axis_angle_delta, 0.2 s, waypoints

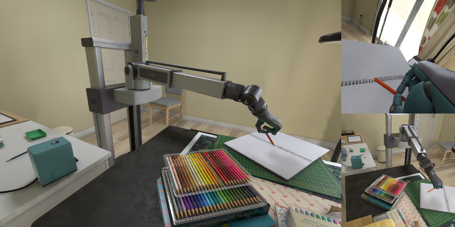R 876 -95 93, -5 21 -98, 96 28 0, 0, tips 18 39 103, 20 54 102, 7 32 70, -8 28 64, -17 30 56. Camera 787 -888 412, -44 84 -32, 88 47 2

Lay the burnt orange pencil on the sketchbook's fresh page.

position: 0.0 0.4 -4.8; rotation: -0.21 -0.12 0.97 0.6; thumb: 0.2 1.3 -0.9; index: 0.3 -1.2 -1.0; middle: 0.0 0.0 0.1; ring: 0.0 0.0 -0.1; little: 0.1 0.0 0.1
